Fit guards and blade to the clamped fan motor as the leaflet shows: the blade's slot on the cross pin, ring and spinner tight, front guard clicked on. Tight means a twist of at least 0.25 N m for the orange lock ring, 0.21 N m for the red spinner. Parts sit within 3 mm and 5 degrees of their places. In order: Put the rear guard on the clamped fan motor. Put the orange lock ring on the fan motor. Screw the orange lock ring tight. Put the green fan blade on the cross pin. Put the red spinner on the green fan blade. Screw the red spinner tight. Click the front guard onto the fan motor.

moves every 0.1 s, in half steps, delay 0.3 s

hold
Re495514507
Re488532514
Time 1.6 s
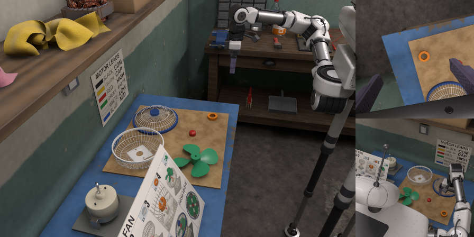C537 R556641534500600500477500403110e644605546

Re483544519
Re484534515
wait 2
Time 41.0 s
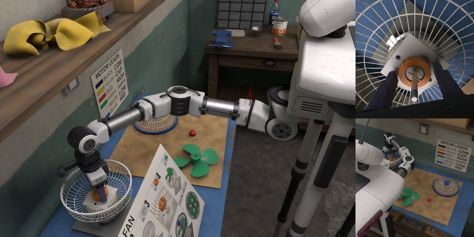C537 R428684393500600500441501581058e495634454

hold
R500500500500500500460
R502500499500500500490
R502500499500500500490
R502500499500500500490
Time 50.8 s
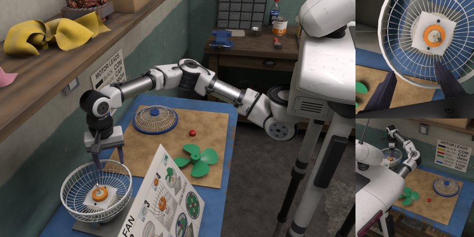C537 R440660407500600500404500471062e503615467

R588508572499466498500e570510586
R592516569499466498500e572516581
R591520567499466498500e575522576
R590526563499464498500e578528571
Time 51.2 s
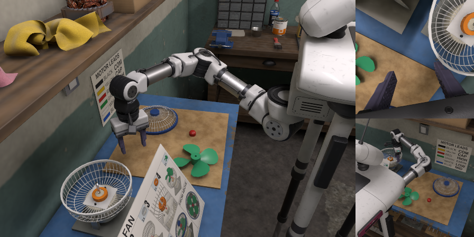C537 R458659422499600500415499448062e517613487

R591532560499464498500e580536566
R591540558500466500500e585540560
R589544555500466500500e588544555
R586552551499466498500e588548549
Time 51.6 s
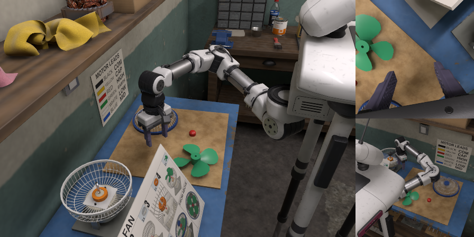C537 R477663435500600500430500428062e533617503

R583558546499464498500
R577568542500464500500
R571578535500466500500
R559586528500468500500
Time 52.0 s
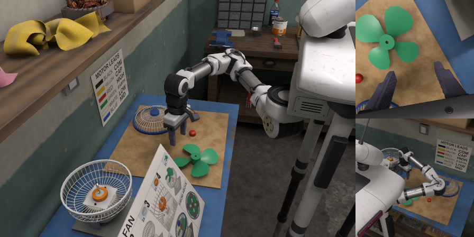C537 R495673446500600500450500414062e551626514

R546586520500468500500e558550512
R526572511502474499500
R511552503502484499500
R504526499499492498500
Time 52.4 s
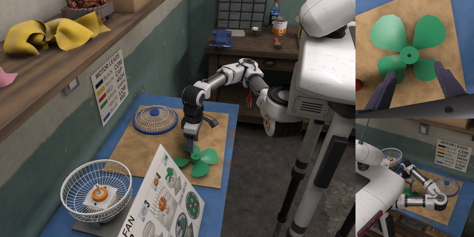C537 R509690454499600499473499404062e568639520

R502508499
R501500502500500500500
hold
R498502501
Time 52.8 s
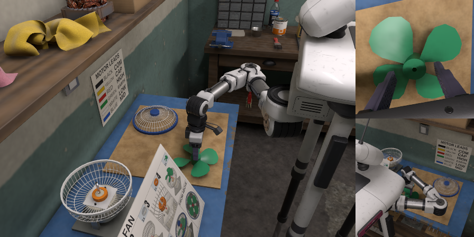C537 R511699454500600500483500401062e573645521

R494514502
R492526502500500500491
R494532502
R496530501
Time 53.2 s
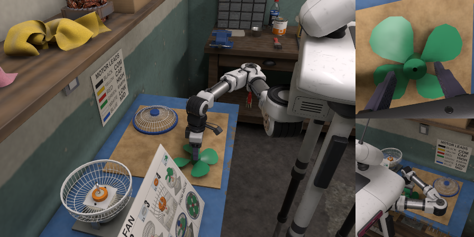C537 R511699455500600500483500401062e573645521

R500520500
hold
hold
R500498500500500500460
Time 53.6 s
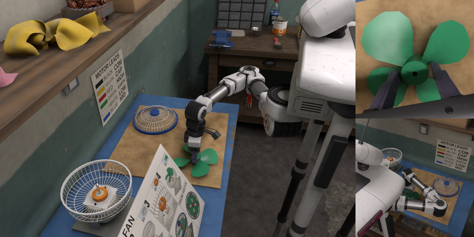C537 R510706455500600500483500401053e573648521

R500498500500500500460
R500500500500500500460
hold
hold
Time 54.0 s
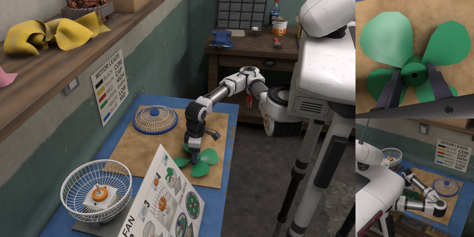C537 R510706455500600500483500401040e573649521

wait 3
R500478500
R498454501
R488426502500504500500
R474410504500510500500
R453406504500512500500e458442494
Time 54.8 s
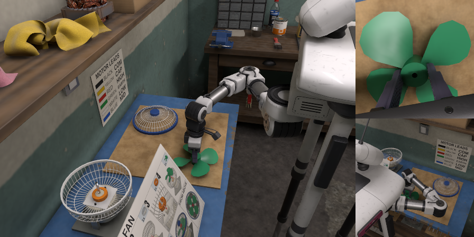C537 R510704455500600500483500401040e573648521

R435412501500512500500e442438486
R422422496500512500500
R414432492500512500500
R406438486500512500500
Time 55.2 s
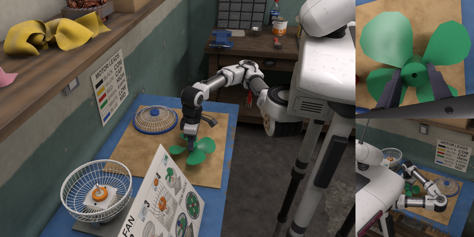C537 R505687455500600500478500402040e568640520

R404446479500512500500
R403452471500512500500
R404458464501512502500e416462450
R404464458502512501500e416464444
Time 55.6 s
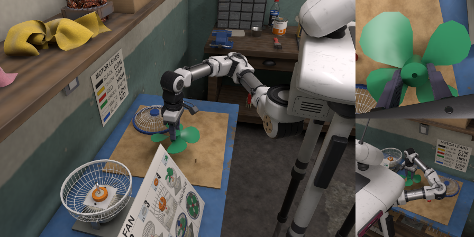C537 R487672454500600499469500405040e552630516

R406468451502512501500e416468435
R407474442501512502500e419480432
R411478435501512502500e421482426
R417482427500512500500e426484420
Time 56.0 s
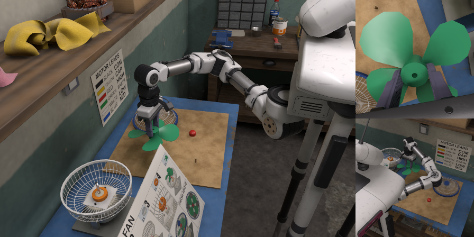C537 R467663446501600500461500408040e534622505

R422484421501512502500e428486413
R429490415501512502500e433492409
R433496409501512502500e438494406
R442502405501512502500e447498405
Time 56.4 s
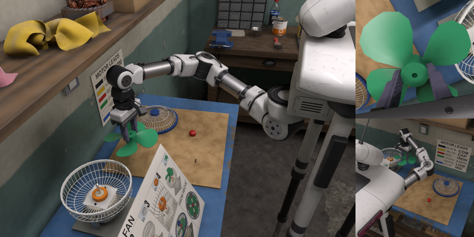C537 R449657433501600500453500412040e517618490

R449506400501512502500e452500402
R457512400501512502500e458506402
R465518406501510502500e467510412
R477526430501508502500e477514436
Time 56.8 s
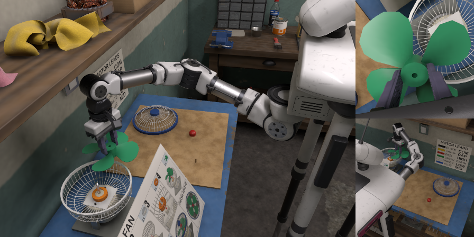C537 R435656414501600500446500416040e504617470

R487528458500506500500e487512462
R495520483
hold
hold
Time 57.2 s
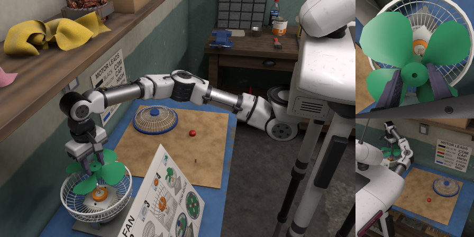C537 R428659396500600500440500420040e497619452

hold
R500510500
R500518500
R500522500
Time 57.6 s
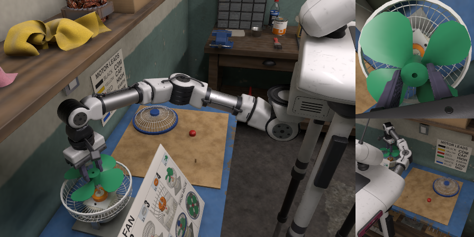C537 R427661393500600500439500421040e496620450

R500516500
R500510500
hold
hold
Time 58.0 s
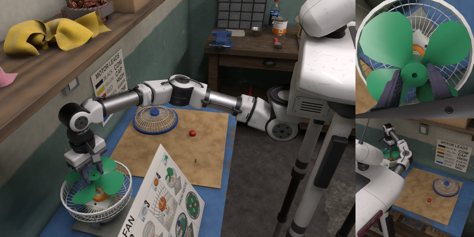C537 R427665393500600500439500421040e496621451

hold
R502516499
R502534499
R500542500
R500538500
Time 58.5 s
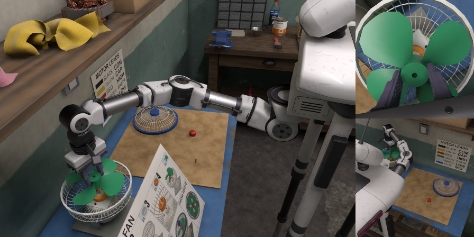C537 R427666393500600500439500421040e496622451

R500528500
R500520500
R500510500
hold
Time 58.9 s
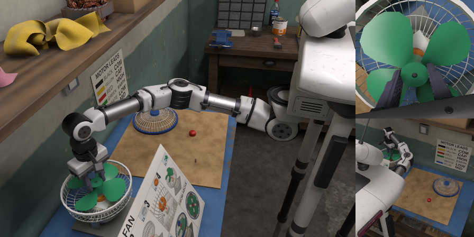C537 R427673393500600500439500421040e495626452

hold
R500504500500500500513
hold
hold
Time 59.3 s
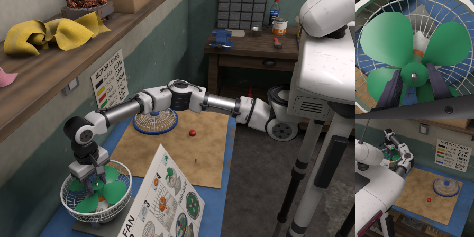C537 R427675393500600500439500421040e495628453

hold
hold
hold
hold
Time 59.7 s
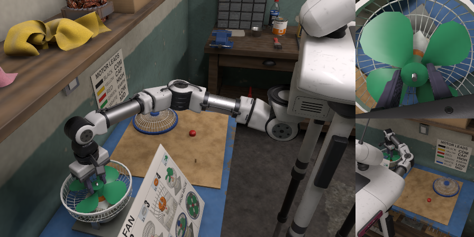C537 R427676393500600500439500421045e495628453

hold
R500478500e501484496
R501456504500496500503e503472495
R513442523500484500500e512466519
R527444548500470500500
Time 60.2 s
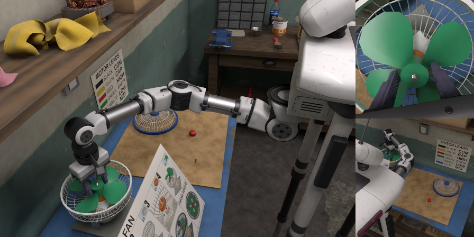C537 R427676393500600500439500421053e495628453

R538460570500464500500
R544482579500462500500
R548498584500462500500e542500592
R550504583500462500500e545502589
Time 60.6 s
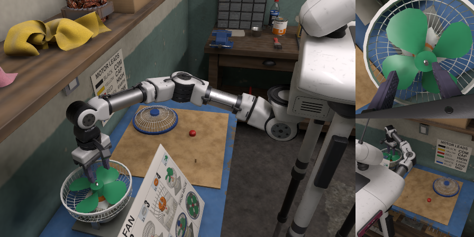C537 R431665400500600500451500413056e498622457

R552508583499462498500e548508584
R554512582499462498500e551512581
R554518582499462498500e554514576
R555518579500462500500
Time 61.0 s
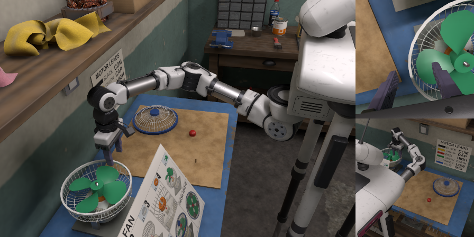C537 R441664417499600500476500403056e506621476

R555520578500462500500
R555522578500462500500
R555524578502462499500e566522560
R556524575502462499500e569518555
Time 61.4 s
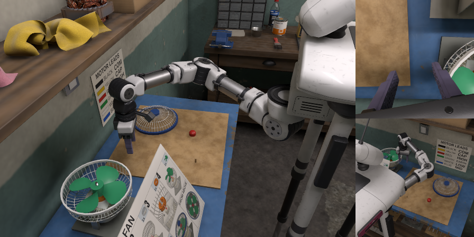C537 R452667434499600500504500400056e518624492

R558526575499462498500e572522552
R558526575499462498500e575528548
R555528573500462500500e578526543
R557528571500462500500
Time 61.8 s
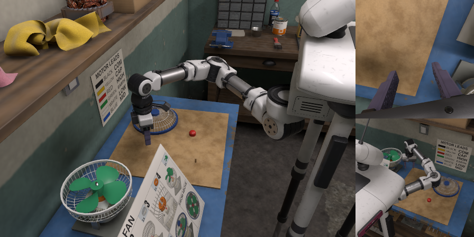C537 R464673450499600500531500405056e532629505

R559530572500464500500
R559532572502464499500
R559532570502462499500e585528525
R558534568500462500500e585524520
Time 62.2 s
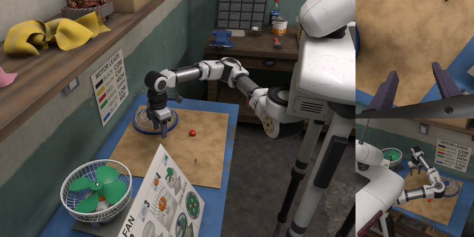C537 R476678465500600500556500417056e548635515

R560536568500462500500
R561536565500462500500
R561538565500462500500
R559540564502462499500e588524501
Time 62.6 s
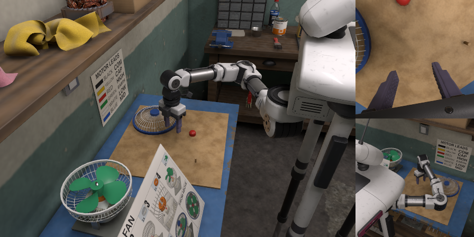C537 R488686480500600500576500435056e566642520

R558546560502462499500e580522495
R554546555502464499500e575522492
R541544540500472500500e558522491
R526536524500480500500
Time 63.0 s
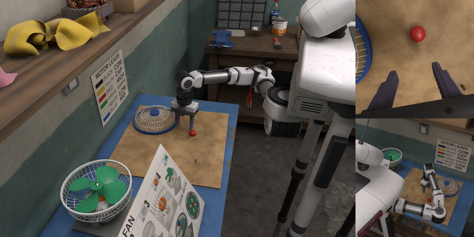C537 R501694493500600500591500458056e585648521

R511520509
hold
hold
hold
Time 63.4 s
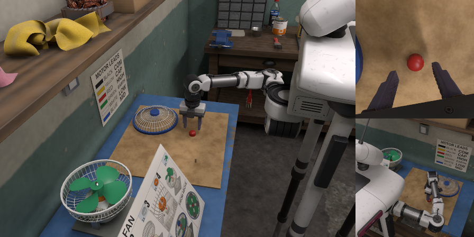C537 R509702500500600500597500476056e597653519

R498516501500500500488
R498532501
R498540501
R500536500
R500522500
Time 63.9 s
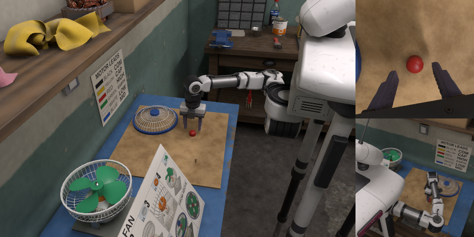C537 R509704501500600500597500476056e598654519

hold
hold
R500498500500500500460
R500500500500500500460
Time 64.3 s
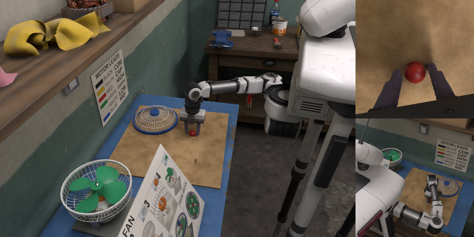C537 R509711501500600500597500476044e598658519

R500500500500500500469
hold
hold
hold
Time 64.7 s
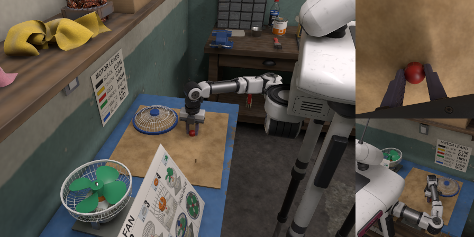C537 R509711501500600500597500476031e598658519

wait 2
R496480495500494500500
R492460488500486500500
R478446469500476500500
R464444450500468500500e443466511
R452446439500462500500e428462511
R451450435500462500500
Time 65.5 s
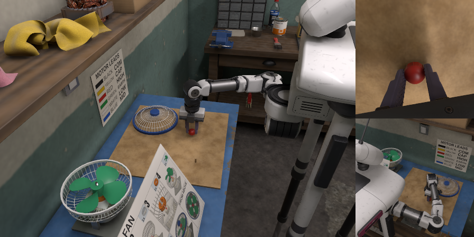C537 R508707499500600500598500481031e596656519

R451454433500462500500
R448458432500462500500
R448460432500462500500
R448460430500462500500e413472489
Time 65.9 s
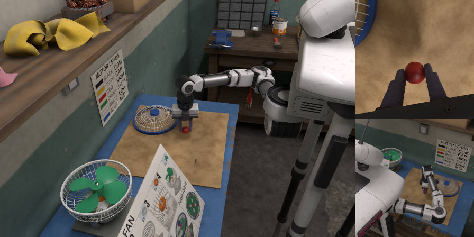C537 R499695488500600500600500506031e583649521

R448462430500460500500
R447464428498460501500e420440478
R445464429498462501500e423436473
R446464431500464500500
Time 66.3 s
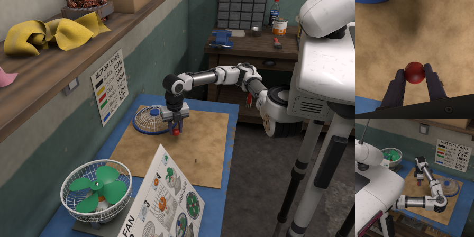C537 R488687474500600500594500533031e565644520

R445468429500462500500
R445470429501462502500
R445470429501462502500e424484456
R445470429498462501500e427480451
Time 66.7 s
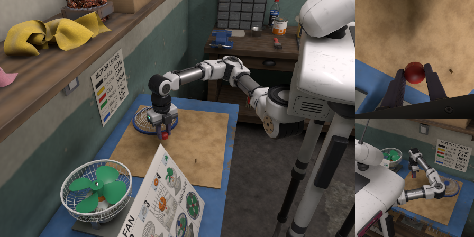C537 R477679459501600500582499558031e547634514

R445470427498462501500e427480445
R445472427500462500500e430484442
R445474427501462502500e430486435
R445476427501462502500e436486434
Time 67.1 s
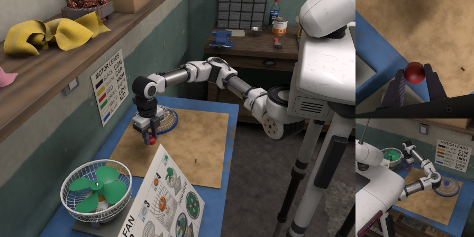C537 R466672444500600500563500578031e531630505

R445476427501462502500e439490430
R445478427500462500500e442486424
R442480425498462501500e448492424
R442484425499462502500e451490419
